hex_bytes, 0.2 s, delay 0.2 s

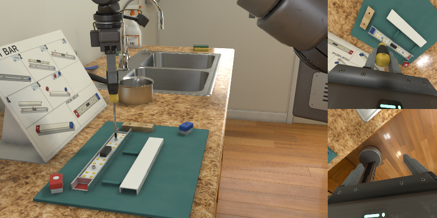R 333 115 1262, 0 100 0, 56 0 83, 110. L -129 229 839, 1 100 1, 16 1 -99, 31. Camera 427, 0 35 94, 100 0 0

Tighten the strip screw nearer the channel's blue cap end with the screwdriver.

80080080080080080000080580880180F7FE291FFF
